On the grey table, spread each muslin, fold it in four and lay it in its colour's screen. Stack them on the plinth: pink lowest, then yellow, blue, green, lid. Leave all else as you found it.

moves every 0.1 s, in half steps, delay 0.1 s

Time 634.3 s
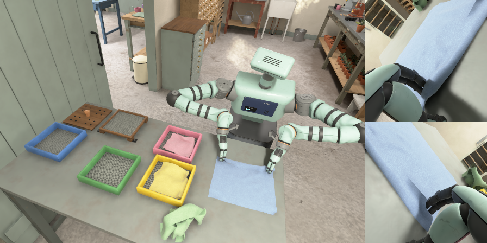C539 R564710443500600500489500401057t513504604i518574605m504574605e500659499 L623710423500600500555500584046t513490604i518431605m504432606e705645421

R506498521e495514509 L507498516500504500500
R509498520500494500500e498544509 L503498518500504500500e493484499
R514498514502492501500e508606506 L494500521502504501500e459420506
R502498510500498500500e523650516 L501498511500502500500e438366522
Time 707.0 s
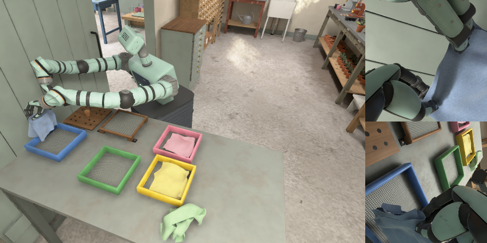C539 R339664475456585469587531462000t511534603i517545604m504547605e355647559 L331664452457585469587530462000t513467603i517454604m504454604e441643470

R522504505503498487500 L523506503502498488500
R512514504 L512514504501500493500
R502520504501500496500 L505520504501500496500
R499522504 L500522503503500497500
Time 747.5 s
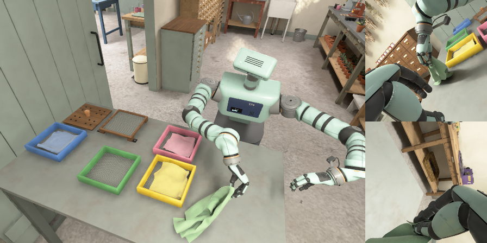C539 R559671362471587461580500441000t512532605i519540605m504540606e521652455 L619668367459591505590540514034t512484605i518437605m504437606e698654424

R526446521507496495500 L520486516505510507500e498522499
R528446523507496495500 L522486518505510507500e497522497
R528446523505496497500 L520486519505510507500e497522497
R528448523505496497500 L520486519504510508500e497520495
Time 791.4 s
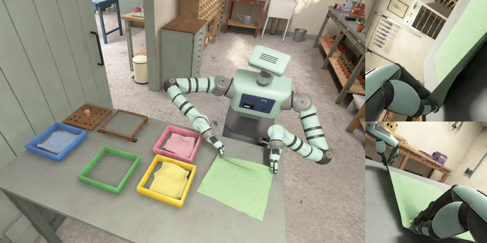C539 R564706439543589484538467414000t511534604i519539604m502540606e495650521 L622706414507589455536539584000t512468605i516459605m503459605e696704440

R502498504502474507500e502508488
R507498508503468505500
R505498509502466507500
R505500509502464507500
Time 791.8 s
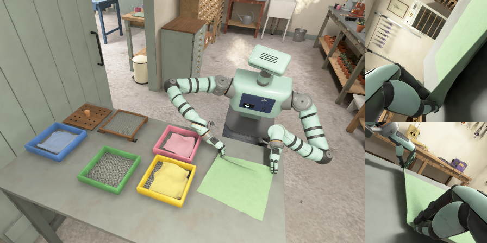C539 R564706440541591494555470422000t510534604i519539604m502541607e495652519 L622706414507589455536540584000t512468605i516459605m503459605e697703440

R507500508502464507500
R507500508503466505500
R505500509503466505500
R505498509502466507500
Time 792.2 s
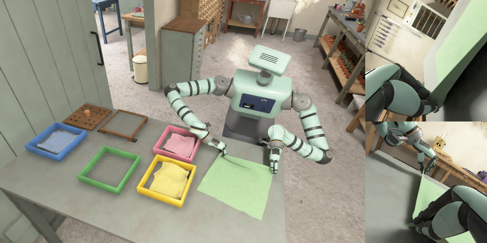C539 R565707442537593506575474439000t510535604i519539604m502541607e496658515 L623706414507589456536539584000t512468605i516459605m503459605e697703440

R505498507502470507500
R503498505502476504500e510502472
R502498504500484503500
R502498501500494503500
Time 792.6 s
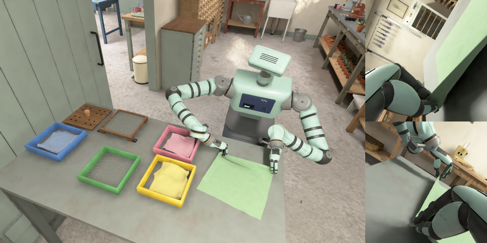C539 R566707443531594514587478457000t510535604i519539604m502541607e498660509 L623707414506589456536539584000t512468605i516459605m503459605e696704440

hold
R502496504
hold
hold
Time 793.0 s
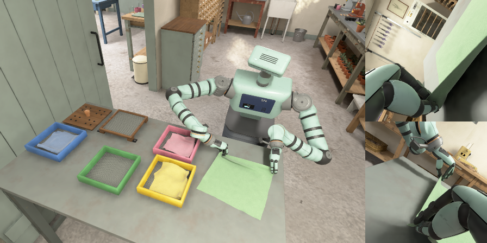C539 R566707444530594515588478457000t510535604i519539604m502541607e498659509 L623706414506589456536539584000t512468605i516459605m503459605e696704440

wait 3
Rt504513495i498494497m502493496 Lt502484494i501510496m501504498
R500496503t503503498i499504500m501503498 L503496503t502495497i502500499m501495499
R499496504t502488501i500516502m500514500 L505494504t501510499i502486501m500484500
R499496504t502481500i500523501m500519499 L505492504t500517499i500478500m501480500
Rt503479500i500522500m500516499 L505492504t500519499i500478499m500483500
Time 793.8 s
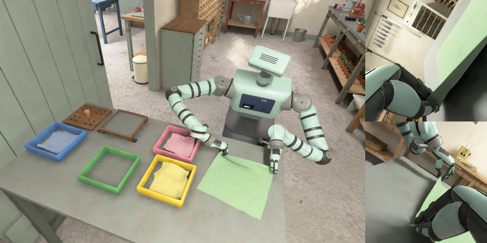C539 R566707444530594515588478457000t510533604i518542606m503545606e498659509 L623706414507589455536539584001t513468605i518457605m503454605e696704440

R502496504t501487500i499515499m501512499 Lt500512500i500486500m500490500
Rt501495500 Lt500505500i500495500
Ri500502500m500503500
R502496501 L502496501t500499500
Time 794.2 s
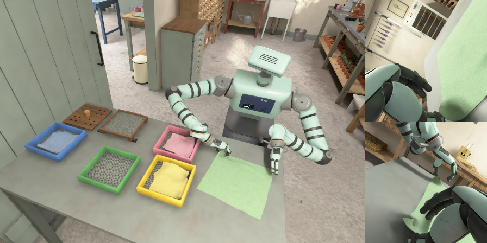C539 R566707444530594515588478457036t513515604i518564605m504563605e498659509 L623706414506589455536539584037t513486604i518436605m503437605e697704440

Lt500499500
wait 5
R501490506499502502500 L503492503504504498500
R501484508498504506500 L506486505510508498500
R501478511498508509500 L509480508514510499500
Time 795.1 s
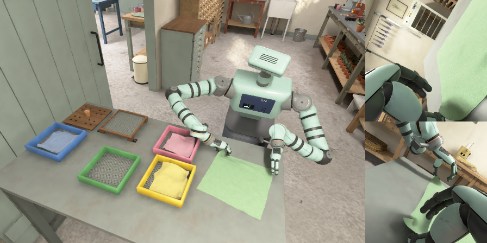C539 R565706445530595514587479456036t513515605i518564606m503563605e497658510 L624705414506590458538537585036t513485604i518436605m503436605e697703439

R501472514498510512500 L511476506517512498500e516474490
R501470511497514513500 L509474505517514498500e520468488
R501472508497518513500 L509474502517516498500
R501472506500524513500 L506474499516518500500
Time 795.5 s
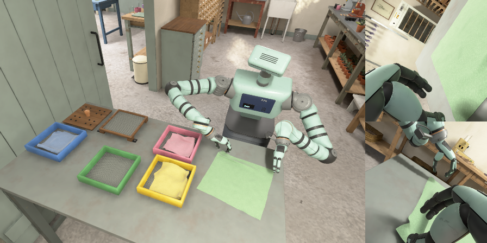C539 R565701446523597510585485450036t513515605i518564606m503563605e497652513 L625701415504594467546528584036t513485604i518436605m503436605e700699438

R499470502500530513500 L504472498514518501500
R500470500497532513500 L503472500513520500500
R500472500497532513500 L501472498513522500500
R500472500497532513500 L503474497513520500500
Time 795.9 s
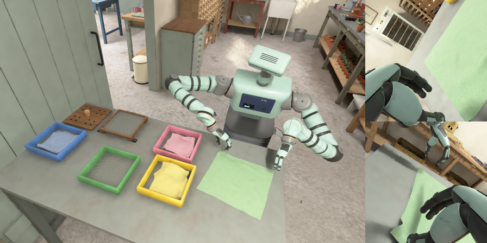C539 R565695446514599505572493431036t513515605i518564606m503563605e497642517 L626695415500598479560517578036t513485604i518436605m503436605e705692436

R500470500497532513500 L503474497513520500500
R500470500499532514500 L501474498513520500500
R501472498500532513500 L501474498513520500500
R501478498498526509500 L501478498510516500500e494496495
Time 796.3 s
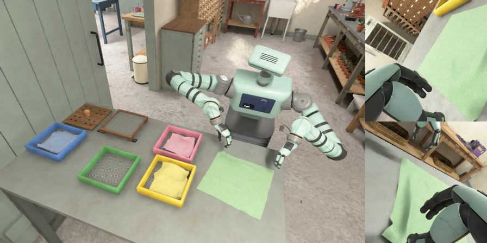C539 R564690446505600501556498417036t513515605i518564606m503563605e498637518 L626691415498599488570510571036t513485604i518436605m503436605e706689435

R502484501498518506500 L503484500506510499500e493500497
R500490503499508504500 L502492501503506500500
hold
hold
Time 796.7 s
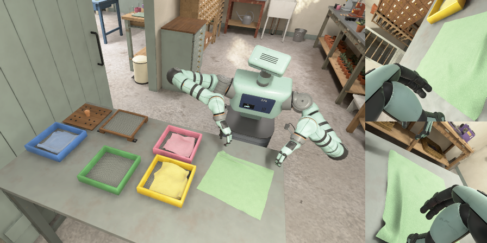C539 R564687446500600500544500410036t513515605i518564606m503563605e499634517 L626688414498600493576506565036t513485604i518436605m503436605e706688434

R498502493500510500500t500498500i500502500m500503500 L494500495501496498500t500503500i500497500m500497500
R493506484500520500500t500494500i500506500m500506500 L487504484501492498500t500506500i500494500m500494500
R488508477500528500500 L479508475503488500500
R484510472500534500500e511498473 L474510471503486500500
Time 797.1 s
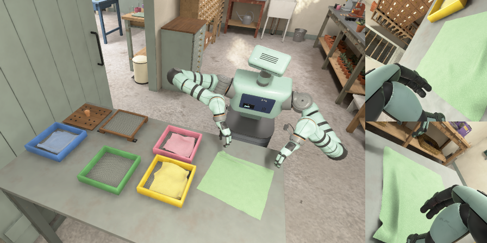C539 R563688444500600500537500407040t513513605i518566606m503566605e500635515 L625689412498600494574505567040t513487604i518434605m503434605e704688433

R484512469500538500500e511498470 L474510469503486500500i500499500
R482512468499538502500e514500467 L474512469503484500500
R484514469499538502500 L473512470503484500500
R484514469500538500500 L474512469503486500500
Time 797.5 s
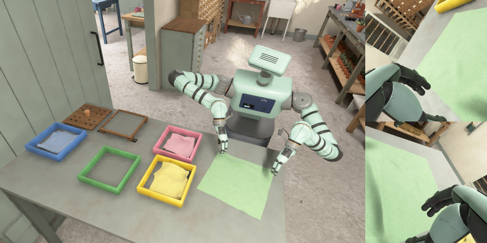C539 R558692436500600501506501400047t513509605i518570606m503569605e503634508 L618693405500600498565502576048t513491604i518430605m503431605e695688431

R484512469499538502500 L474510469503486500500
R483514471499538502500 L476514470503486500500
R484522472497538500500 L476520470500486500500
R486532473497538500500 L476528470497488500500e464524507
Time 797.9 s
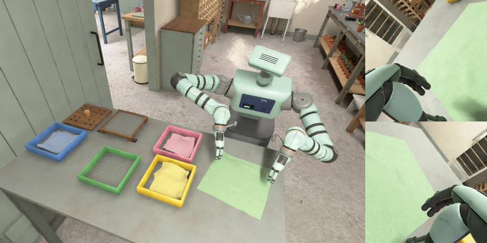C539 R555695429500600501481501402048t513509605i518570606m503569605e505634502 L613695398501600501558499581048t513491604i518430605m503431605e689688430

R484536472499538502500 L476532470496488502500
R485534475499534502500 L479532472497488503500
R493532487499522502500 L487532481
R500528497499510502500 L497528495
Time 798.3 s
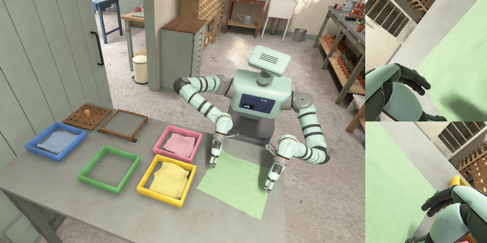C539 R551703423500600500454500411048t513509605i518570606m503569605e510637494 L607703391500600500550500587048t513491604i518430605m503431605e683692431

R502520501 L500520503
R500512503 L500512503
R500506503 L500506503498498499500
hold
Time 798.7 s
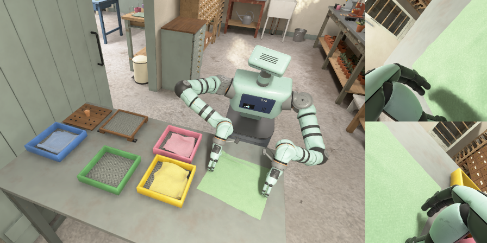C539 R551708422500600499450499413048t513509605i518570606m503569605e510640492 L606708390500600499549501587048t513491604i518430605m503431605e683695432

L502496501500500500500
hold
hold
R502498501 L500498503
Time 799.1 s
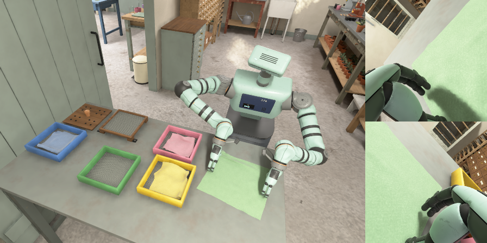C539 R551709422500600499450499413048t513509605i518570606m503569605e510640492 L607709390500600499549501587048t513491604i518430605m503431605e683695432

R500502500 L500502503
R499504502 L500504503
R500506503501498498500 L500506503502502501500
R502504501 L502504501
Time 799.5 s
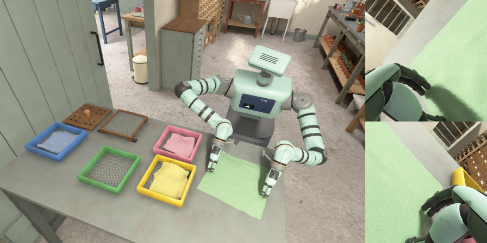C539 R551710422500600499450499413048t513509605i518570606m503569605e510641491 L606710390500600499549500587048t513491604i518430605m503431605e683696433

R502502501500500500500 L502502501
hold
hold
Lm501500500
hold
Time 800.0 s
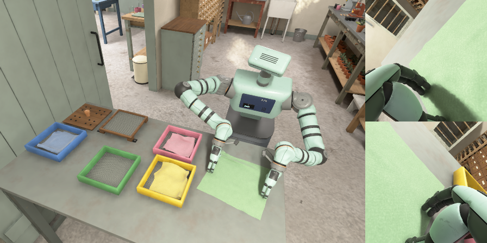C539 R551711422500600500451500413048t513509605i518570606m503569605e510641491 L606711390500600500550500587048t513491604i518431605m504431605e683696433

Rt500504500i500498500m500497500 Lt500497500i500503500m500502500
R502500501t500510500i500492500m500492500 L500500503t500491500i500508500m500508500
R502502501t500513500i500488500m500488500 L500502503t500488500i500512500m500512500
Rt500512500i500488500m500488500 L502504501t500488500i500512500m500512500
R500504500t500505500i500494500m500495500 Lt500489500i500506500m500507500
Rt500506499i499496499 Lt500497500i500506500m500505500
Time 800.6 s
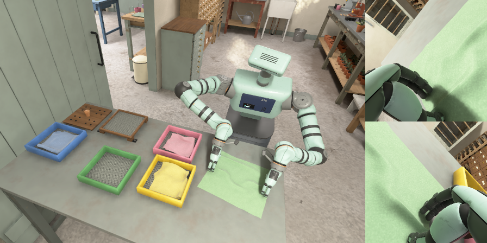C539 R551710422500600500451500413026t513519605i518559606m503558605e510642491 L607710390499600500550500587027t512482605i518442606m504442605e683696433

R500506500t501511497i499493498m500497499 Lt500496500m500503500
Rt501515496i499491497m500496498 Lt500499499i500502499m500501500
Rt501512497m500496499 Lt501492498i500505498m500502499
Ri500495499m500497500 Lt501487497i499508498m500503499
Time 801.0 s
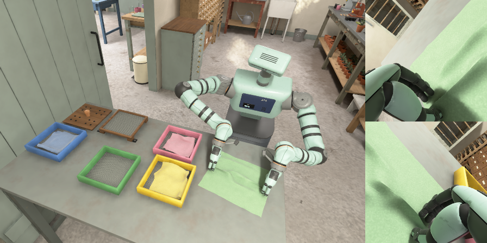C539 R551711422500600500451500413014t513527603i517553604m503555604e511642491 L606710390499600500550500587021t512479605i518445605m504445605e683696433

L502504501t502486497i499508498m500504499
R500500503t500503500i500497500m500498501
Ri500497500 Li500504499m500502500
Rt500504499i500497499m500498500 Lt500496499m500502500
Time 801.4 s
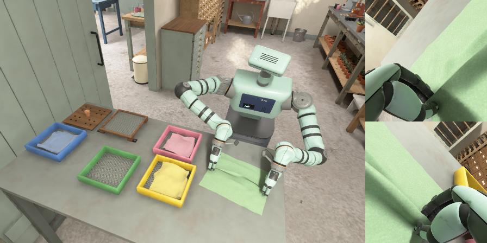C539 R551711422500600500451500413004t513533602i517548603m503551603e510642491 L606711390499600500550500587004t514467602i517452603m504450603e683697433

Ri500497500 Lt499499500i500501500m500501501
Rt500500501i500499500 Lt499501501i500500501m500500501
Rm500500501
Rt500505499i500496499m500498500 Lt500496499i500504499m500502500
Rt501506498i500495499m500497500 Lt500493498i500505499m500503500
hold
Rt501506498i500495499m500497500
Rt500507498 Lt500492497i500505498m500503499
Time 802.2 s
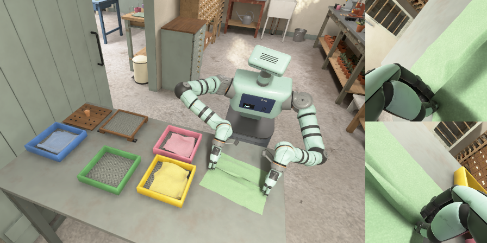C539 R551711422500600499451500413001t514534603i518546604m503548604e510642491 L606711390499600500550501587002t514467603i517454604m504452604e683696433

Ri499494498m500497499 Li500506498
Rt500508497
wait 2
R499488502 L502488501
R500474500 L503474503500498500500
R503456493497496503500 L506456499496496502500
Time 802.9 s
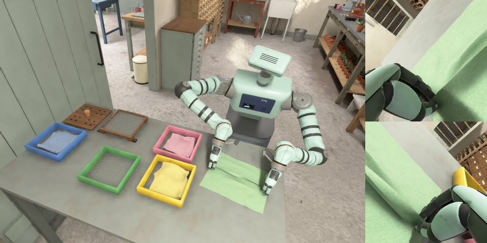C539 R551710422500600500451500413000t513534603i517546604m503547603e510641491 L607710390500600500550500587000t514466603i518454604m504453604e683696433

R504444488493494505500 L510446500493494502500
R503444484491494505500e507478501 L513444500489492504500
R504444480488492506500e506478502 L511444499488492506500
R503446477487490507500 L511444496488492506500
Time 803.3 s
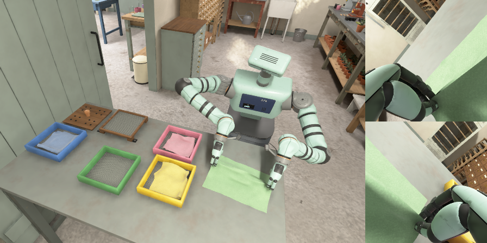C539 R551698418497600494455494411000t513535603i517546604m503547603e511636493 L609698389497600493545507589000t514466603i518454604m504453604e684692431

R500448477488492506500 L508446493488490506500
R499448476488492506500 L505448491488492506500
R496448473486494504500 L500448487488494506500
R494450472486494504500 L499448486488494506500
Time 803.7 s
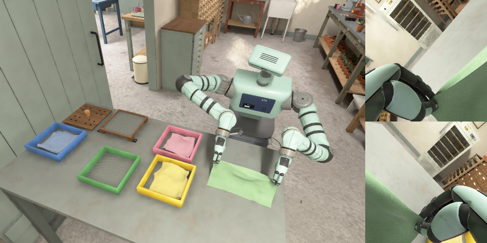C539 R551687412493599485461483409000t513535603i517546604m503547603e512633493 L610687387493598484539517590000t514466603i518454604m504453604e684688429

R494450472488494506500 L499450486489494504500
R494450472488494506500 L501450486489494504500
R495450475489494504500 L500452487489494504500
R495460481490494502500 L500460490489494504500
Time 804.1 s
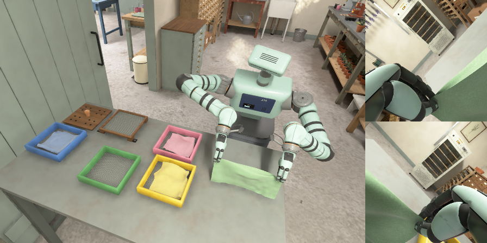C539 R549677405490597476466474410000t513535603i517546604m503547603e512631494 L609676383491597475534526590000t514466603i518454604m504453604e682683427

R497472487493496502500 L499472494
R499486494 L500484497496498502500
R501494498497500500500
hold
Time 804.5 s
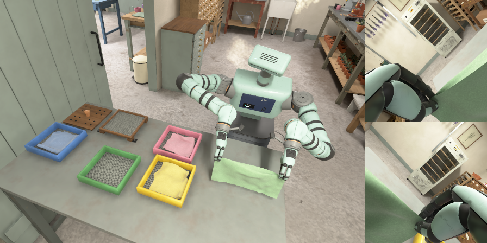C539 R548672402490595471468470410000t513535603i517546604m503547603e512630494 L609672381490595471531531590000t514466603i518454604m504453604e681680426

R500498503
hold
hold
hold
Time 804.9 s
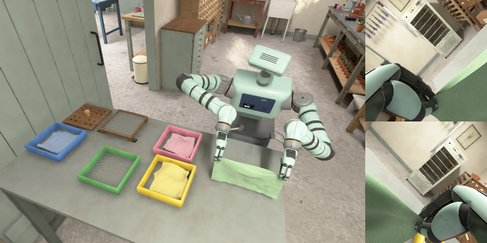C539 R548672402490595471468469410000t513535603i517546604m503547603e512631494 L609672381490595471531531590000t514466603i518454604m504453604e681680426

R500498503
hold
hold
hold
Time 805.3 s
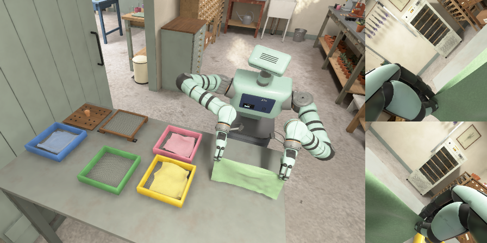C539 R548672402490595471468469410000t513535603i517546604m503547603e512631494 L609672381490595471531531590000t514466603i518454604m504453604e681680426

hold
hold
R500506500499500502500 L500506500497500500500
R500516497496500502500 L500516497496500502500
R501524493493500502500 L498524493493500502500
